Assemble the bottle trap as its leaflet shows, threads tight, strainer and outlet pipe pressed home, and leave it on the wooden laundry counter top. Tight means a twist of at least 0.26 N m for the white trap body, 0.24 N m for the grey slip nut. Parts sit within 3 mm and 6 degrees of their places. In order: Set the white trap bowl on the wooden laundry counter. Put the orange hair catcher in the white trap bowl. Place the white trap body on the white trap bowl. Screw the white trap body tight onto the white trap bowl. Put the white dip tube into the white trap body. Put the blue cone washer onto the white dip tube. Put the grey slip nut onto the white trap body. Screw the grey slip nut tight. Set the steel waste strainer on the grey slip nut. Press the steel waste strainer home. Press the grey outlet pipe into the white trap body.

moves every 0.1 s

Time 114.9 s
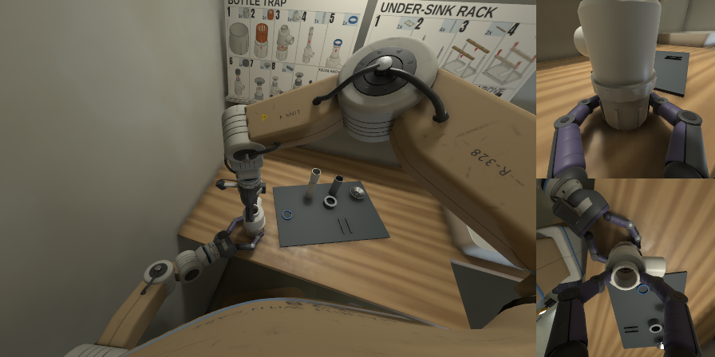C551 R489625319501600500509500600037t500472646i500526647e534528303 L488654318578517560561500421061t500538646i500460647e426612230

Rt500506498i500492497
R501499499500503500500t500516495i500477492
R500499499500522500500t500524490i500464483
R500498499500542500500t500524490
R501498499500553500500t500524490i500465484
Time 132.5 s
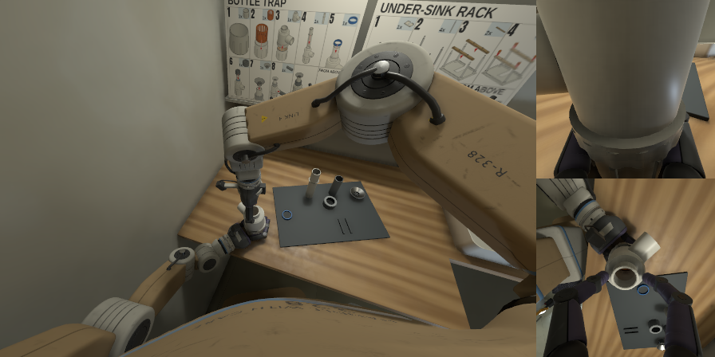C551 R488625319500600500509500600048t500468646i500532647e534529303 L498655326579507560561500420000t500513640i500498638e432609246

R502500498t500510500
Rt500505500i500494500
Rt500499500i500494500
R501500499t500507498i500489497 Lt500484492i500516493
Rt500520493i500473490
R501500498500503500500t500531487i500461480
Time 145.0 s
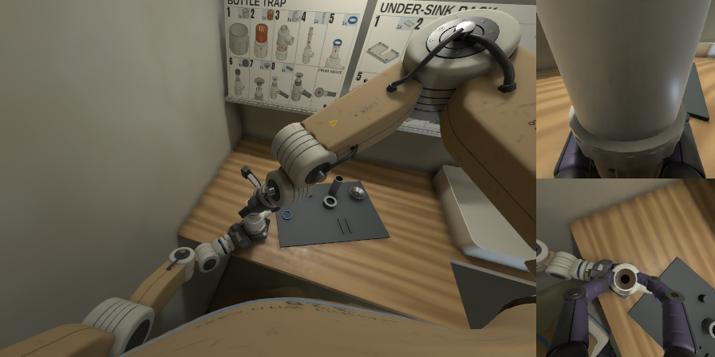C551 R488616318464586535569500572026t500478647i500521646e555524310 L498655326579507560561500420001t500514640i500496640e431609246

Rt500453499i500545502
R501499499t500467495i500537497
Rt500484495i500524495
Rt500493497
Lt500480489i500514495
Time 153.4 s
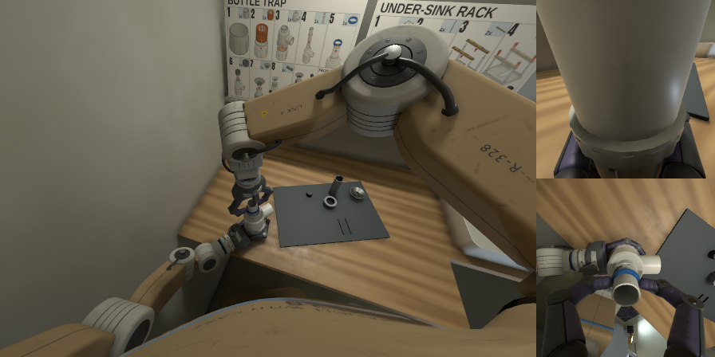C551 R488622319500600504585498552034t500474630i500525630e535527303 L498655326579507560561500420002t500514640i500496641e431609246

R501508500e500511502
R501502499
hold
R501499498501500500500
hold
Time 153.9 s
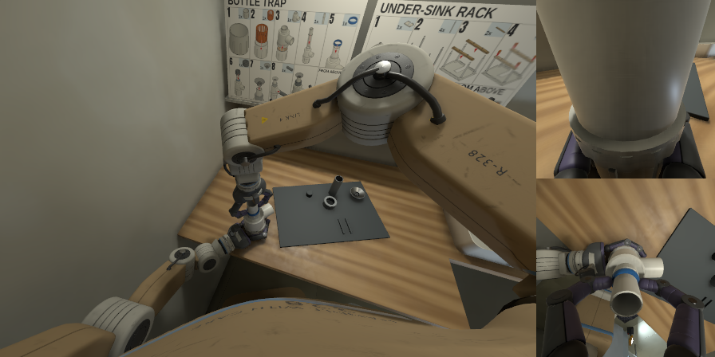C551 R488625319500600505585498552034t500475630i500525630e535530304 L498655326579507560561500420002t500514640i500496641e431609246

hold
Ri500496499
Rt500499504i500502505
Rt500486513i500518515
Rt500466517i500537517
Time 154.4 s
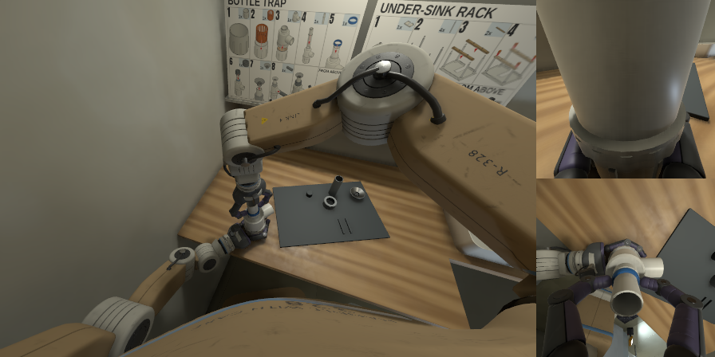C551 R488625319500600505585497552043t500471636i500530637e535530304 L498655326579507560561500420002t500514640i500496641e431609246

Rt500457510i500543509
hold
Ri500514498 Li500517492
Rt500494499i500505499
hold
Li500514495
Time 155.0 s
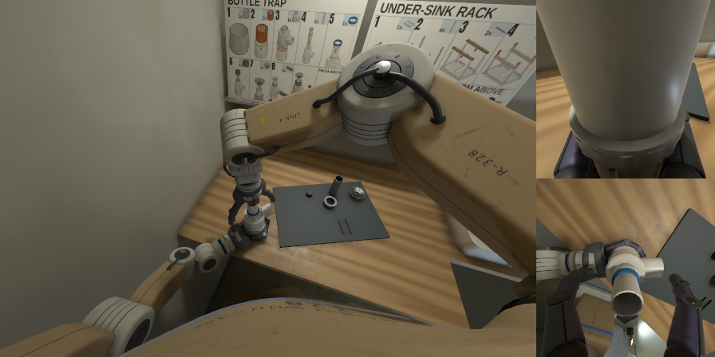C551 R488625319500600505585497552126t500426646i500574646e535530304 L498655326579507560561500420000t500514640i500497640e431609246

R501496499t500505500i500494500
R501486499t500513500i500488500
R501474499t500512500i500488500
R501462499t500509500i500489500
R502453499499502500500t500506500i500489500
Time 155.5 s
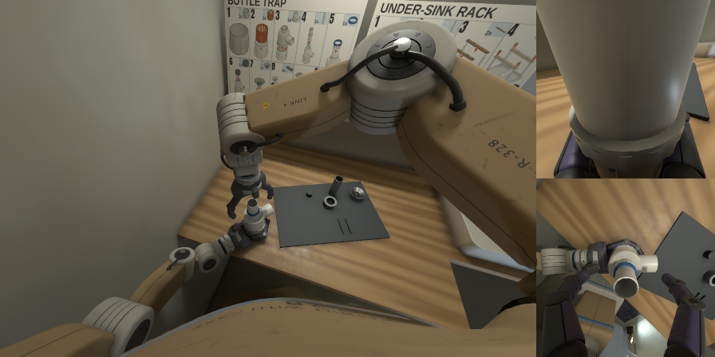C551 R488616319500600506585497552104t500439646i500560647e536523303 L498655326579507560561500420001t500514640i500496640e431609246

R502449499499503500500t500505500i500489500
R505449500499503500500t500505500i500489500
R516459504499504500500t500506500i500489500
R529473509499505500500t500507500i500488500e525479502
R539498512499506500500t500508500i500495500e531491508
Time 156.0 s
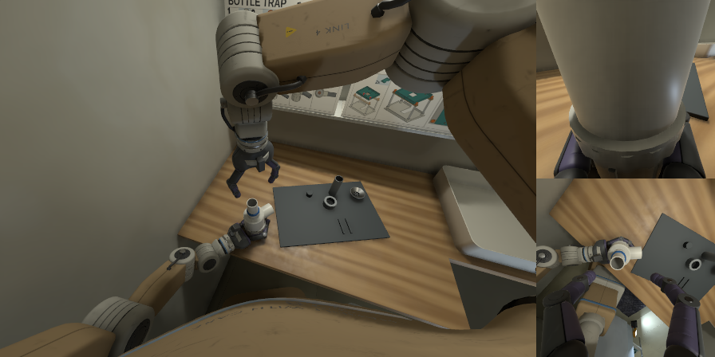C551 R494595321499600505589498546078t500449646i500543647e544509302 L498655326579507560561500420001t500514640i500496640e432609247

R544519513499507500500t500508500i500495500
R545531514499509500500t500508500i500496500
R546534514499510500500t500508500
R544533513499510500500t500501499i500493499
R543533513499510500500t500510498i500480496
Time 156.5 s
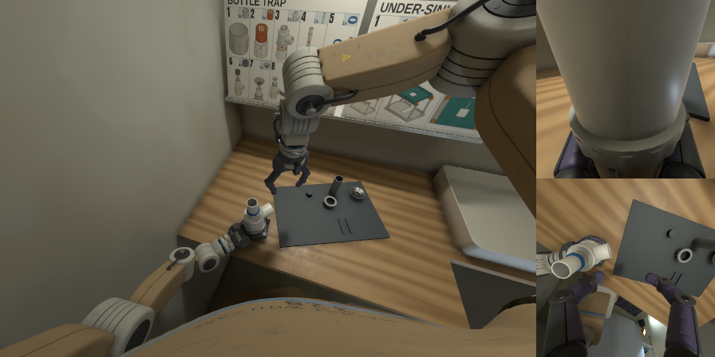C551 R516609329500600503595499532060t500460646i500536647e562516309 L498655326579507560561500420001t500514640i500496640e431609246

R543533514499510500500t500505499i500494499
R544533515499509499500t500501500i500506501
R544533514500508500500t500497501
R544533514500508500500
R544533514500507500500
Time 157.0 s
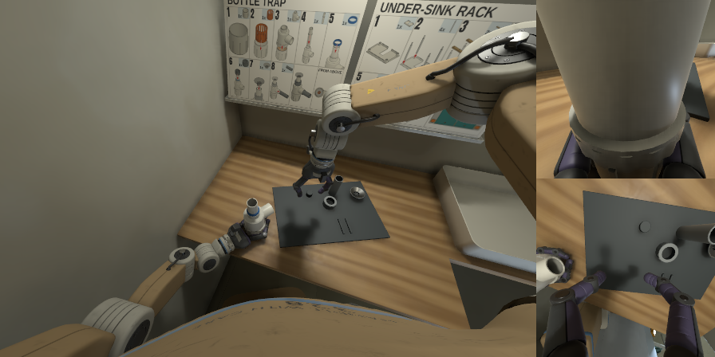C551 R538627336500600500599500517057t500462646i500536647e577527312 L498655326579507560561500420001t500514640i500496640e431609246

R544533514500506500500
R542532513500505500500e521526499
R540530513500504500500e517526499
R533524510501503500500e515524498
R523516507501502500500e511520497
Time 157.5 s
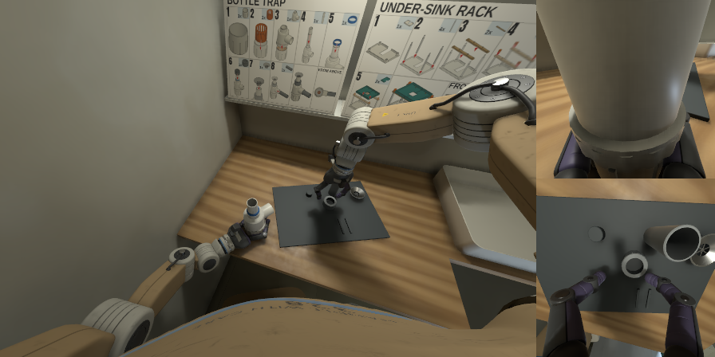C551 R558643344500600499600500508058t500462646i500536647e587539311 L498655326579507560561500420001t500514640i500496640e431609246

R511507503
hold
hold
R499498498
R499500498
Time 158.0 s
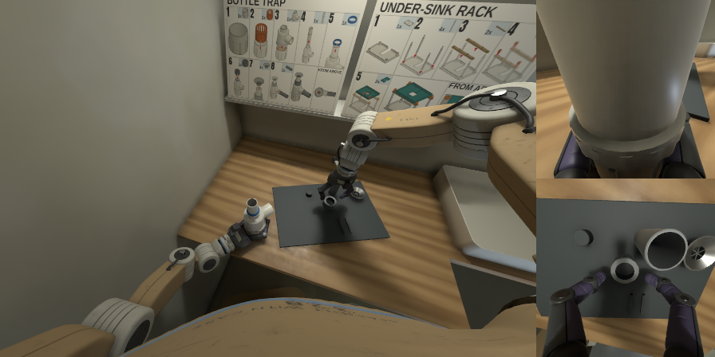C551 R561645345500600500600500508058t500462646i500536647e589542310 L498655326579507560561500420001t500514640i500496640e431609246

R498507499
R498514499
R498518499
R499516499
R499510499
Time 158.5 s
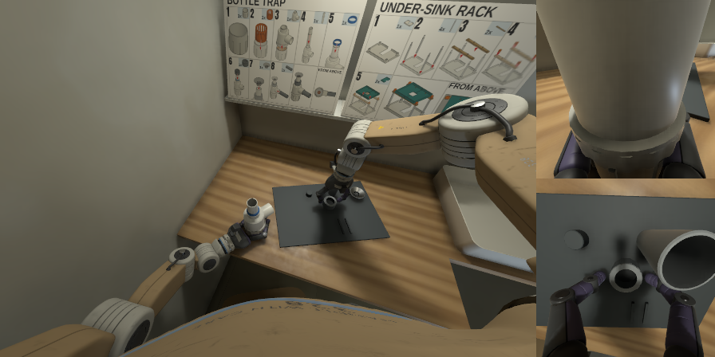C551 R561652345500600500600500508058t500462646i500536647e587547311 L498655326579507560561500420001t500514640i500496640e431609246

hold
hold
R500498498
hold
R500497499
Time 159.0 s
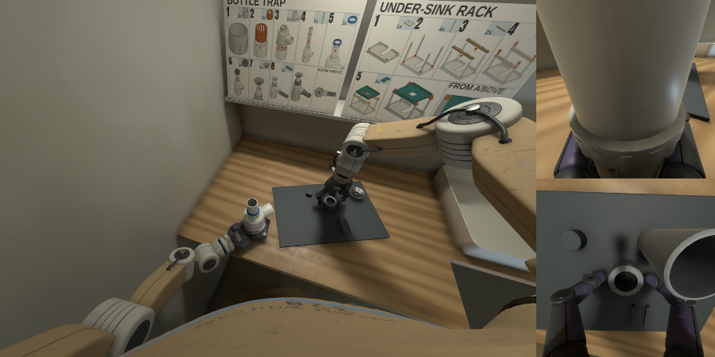C551 R561653345500600500600500508058t500462646i500536647e586548311 L498655326579507560561500420001t500514640i500496640e431609246

R499496500
hold
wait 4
R499498498
hold
hold
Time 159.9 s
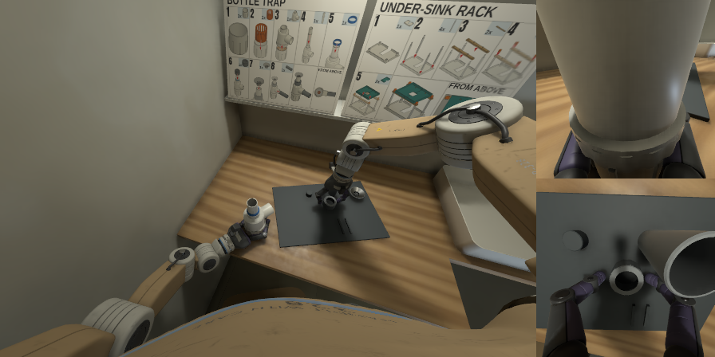C551 R561653345500600500600500508058t500462646i500536647e586548311 L498655326579507560561500420001t500514640i500496640e431609246

hold
Rt500512500i500488500
hold
Rt500503499i500495499
Rt500512496i500481494
Rt500524491i500464485
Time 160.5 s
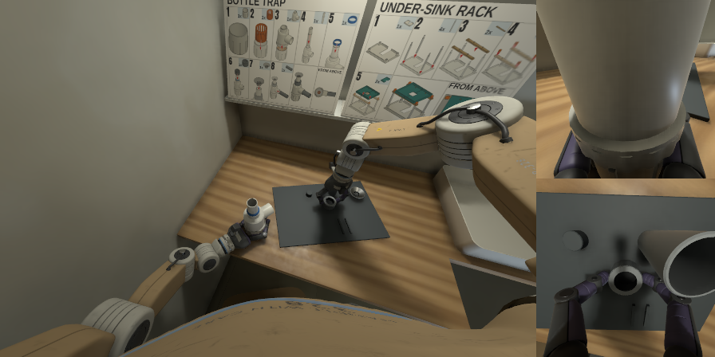C551 R561653345500600500600500508044t500469646i500530646e586548311 L498655326579507560561500420001t500514640i500496640e431609246

Rt500532487i500456478
R499493498i500457479
R499481498500499500500t500532487i500456478
R492470496500498500500
R479465492500496500500
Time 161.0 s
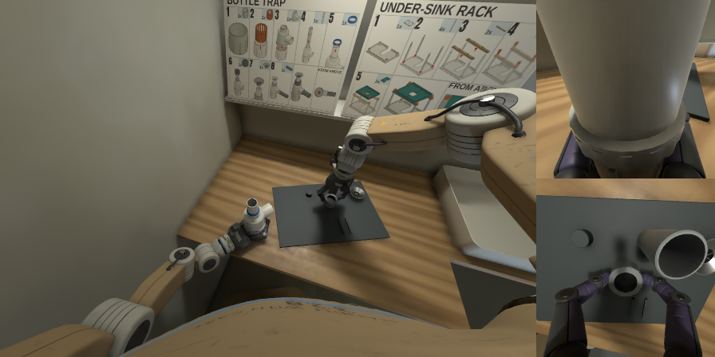C551 R560647344500600500600500509041t500471645i500528646e588543311 L498655326579507560561500420001t500514640i500496640e431609246

R466463487500495500500
R459465484500494499500
R455465483499493499500
R455466482499492500500
R456467483499490500500
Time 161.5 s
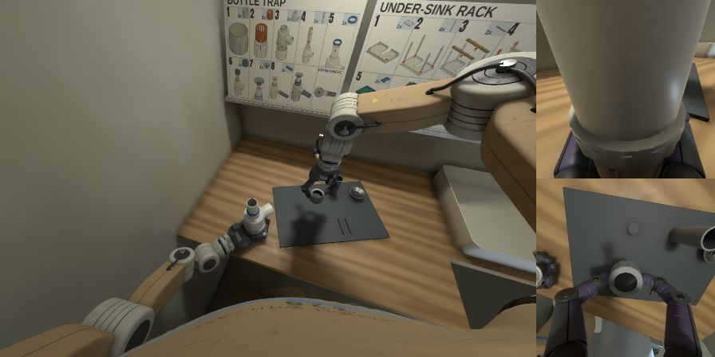C551 R540629337500600500598500520041t500471645i500528646e580533312 L498655326579507560561500420001t500514640i500496640e431609246

R457467483500489500500
R456467483500488500500
R455466482499487500500
R457467483499487500500
R457467483499487500500
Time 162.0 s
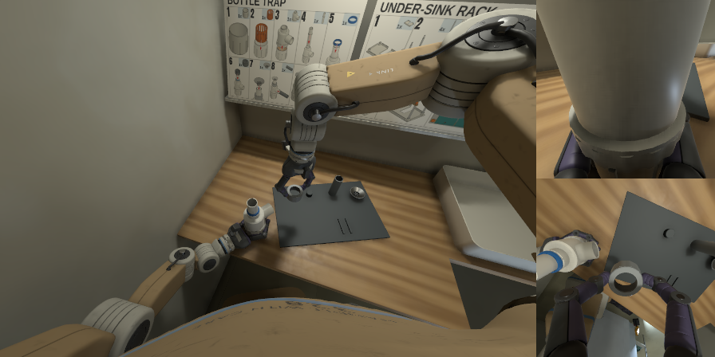C551 R518613329500600500591500541041t500471645i500528646e564522311 L498655326579507560561500420001t500514640i500496640e431609246

R456467483500488500500e461475487
R456466482500489500500e459473483
R457467483500491500500e460477481
R457469483500492501500e461482479
R462483485500493501500e464494483
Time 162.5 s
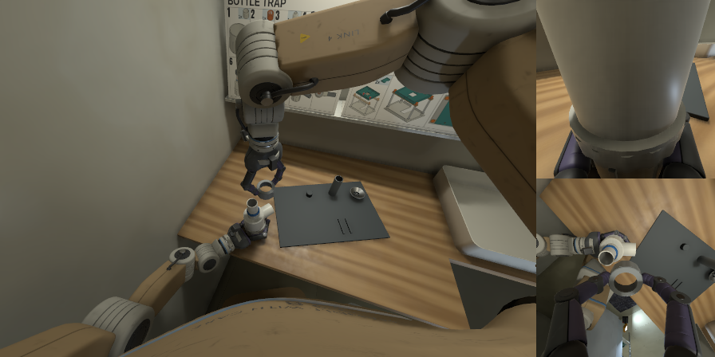C551 R495597321500600500582500557041t500471645i500528646e544511302 L498655326579507560561500420001t500514640i500496640e431609246

R474509489500495500500
R486526494499496500500
R495529497500497501500
R500520498500498501500
hold
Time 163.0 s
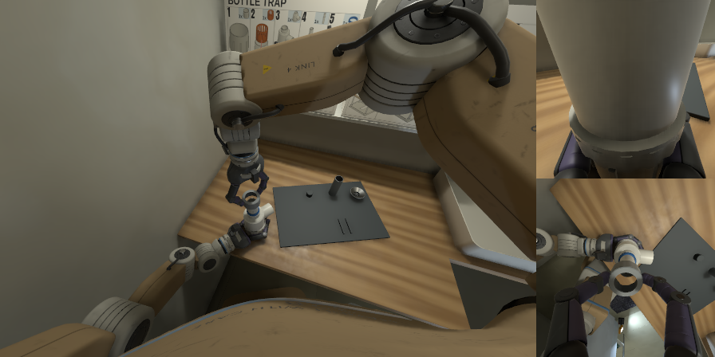C551 R488606318500600499578500562041t500471645i500528646e536517301 L498655326579507560561500420001t500514640i500496640e431609246

hold
R501499499
hold
R501503500
R501510500
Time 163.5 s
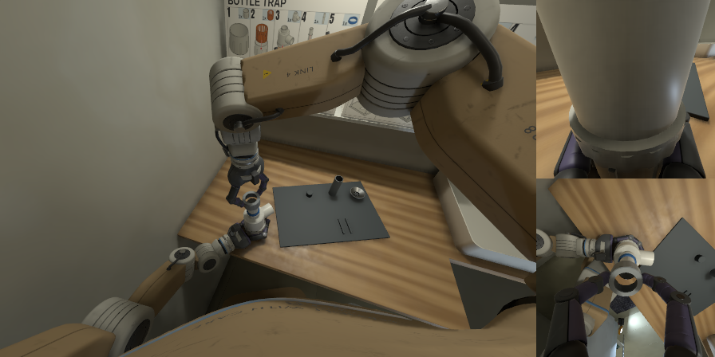C551 R487608318500600499578500563041t500471645i500528646e536518301 L498655326579507560561500420001t500514640i500496640e431609246

R500516500
R500516500
R501515500
R502514500
R502514499
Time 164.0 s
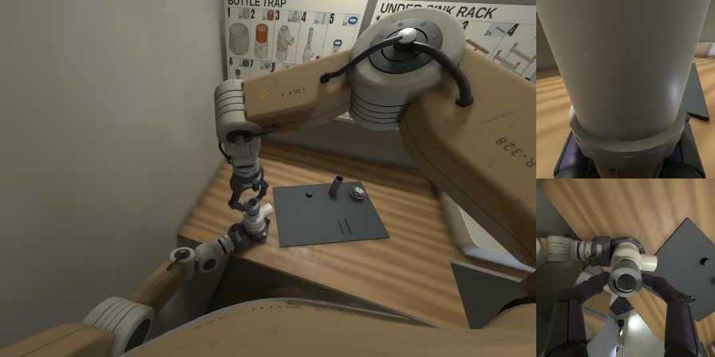C551 R487615319500600500578500562040t500471645i500528645e535523302 L498655326579507560561500420001t500514640i500496640e431609246

R503518499
R503519498
R502512499
R501506498501511500500
R502502499501532500500
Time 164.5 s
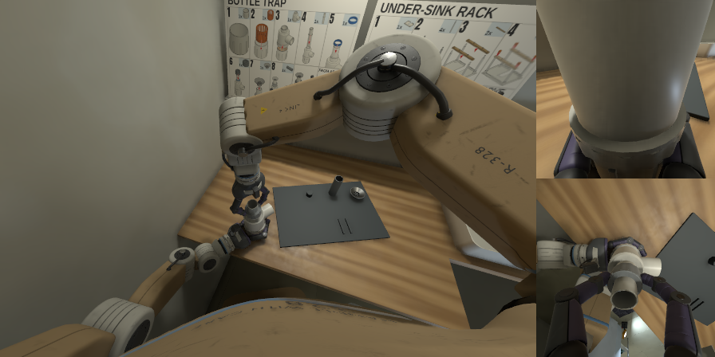C551 R488622319500600500584500554039t500471645i500527645e534528303 L498655326579507561561500420001t500514640i500496640e431609246

R503500499500548500500
R503499499500554500500
R503499498500556500500
R503499498500556500500e502506502
R503500497500555500500 Le500499504
